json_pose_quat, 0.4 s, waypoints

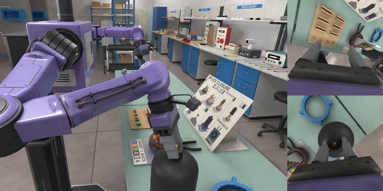R 402 -428 241, 30 -17 -94, -48 -88 0, 39. L 415 272 305, 22 -35 -91, 25 -88 39, 80. Base. Camera 250 -860 583, 13 92 -38, 99 -13 2
{"right": {"position": [0.402, -0.428, 0.241], "rotation": [0.045, 0.954, -0.245, 0.168], "gripper": 0.039}, "left": {"position": [0.415, 0.272, 0.305], "rotation": [0.191, 0.967, 0.145, 0.084], "gripper": 0.080}, "base": [0.000, 0.000, 0.000]}

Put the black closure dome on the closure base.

{"right": {"position": [0.402, -0.427, 0.279], "gripper": 0.000}}
